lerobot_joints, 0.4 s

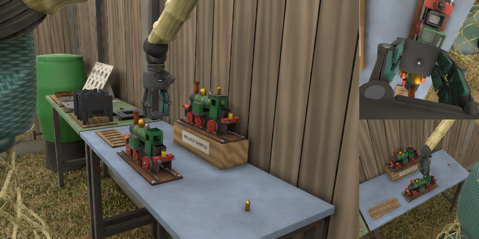R joints 121 28 40 123 -82 -48 5, 588 -93 218, 0 0 -100, -96 26 0, 57. Torso joints 796. Base. Camera -166 -903 484, 71 65 -26, 68 -73 2
{"j1.pos": 121.2, "j2.pos": 27.7, "j3.pos": 40.4, "j4.pos": 123.2, "j5.pos": -81.6, "j6.pos": -48.4, "j7.pos": 5.4, "grip.pos": 51, "t1.pos": 795.8, "forward.pos": 0.0, "left.pos": 0.0, "turn_left.pos": 0.0}

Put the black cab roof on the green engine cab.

{"j1.pos": 120.4, "j2.pos": 28.2, "j3.pos": 37.5, "j4.pos": 126.3, "j5.pos": -87.1, "j6.pos": -46.2, "j7.pos": 10.7, "grip.pos": 42, "t1.pos": 794.7, "forward.pos": -0.1, "left.pos": 0.0, "turn_left.pos": 0.0}
